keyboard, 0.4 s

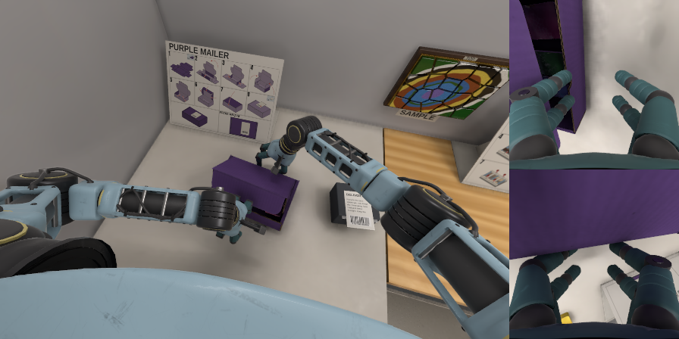R 48 633 403, -35 93 14, -86 -38 36, 36, tips 19 -26 131, 19 26 131, -19 26 131, -19 -26 131. L -48 607 200, 10 97 24, -39 26 -88, 51, tips 19 33 131, 19 -34 131, -19 -35 131, -19 33 131. Base. Head 13 59. Camera 1514, 0 86 52, 100 0 0

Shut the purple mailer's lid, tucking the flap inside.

R> x1 L> a12 r29 s24 k11 j5 index 0 1 -1 middle 0 1 -1
